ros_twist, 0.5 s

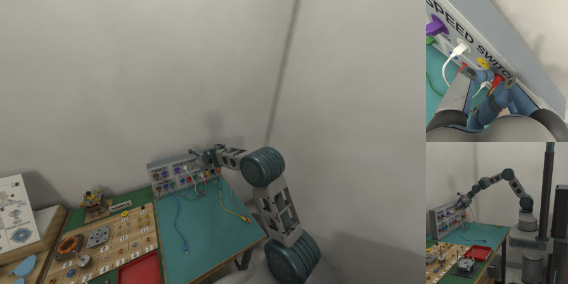R 698 -89 189, 71 2 -71, 3 -100 0, 21, tips 0 -22 158, -23 0 94, 0 18 158, 17 0 122. Base. Camera 22 126 764, 79 -35 -51, -41 -91 0

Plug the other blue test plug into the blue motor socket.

twist: {linear: {x: -0.063, y: 0.032, z: 0.049}, angular: {x: -0.03, y: 0.19, z: 0.53}}
gripper: {position: 0.021}
thumb: {thumb_x: 0.000, thumb_y: 0.000, thumb_z: 0.000}
index: {index_x: 0.000, index_y: 0.000, index_z: 0.000}
middle: {middle_x: 0.000, middle_y: 0.000, middle_z: 0.000}
ring: {ring_x: 0.000, ring_y: 0.000, ring_z: 0.000}
cmd_vel: {linear: {x: 0.000, y: 0.000}, angular: {z: 0.000}}
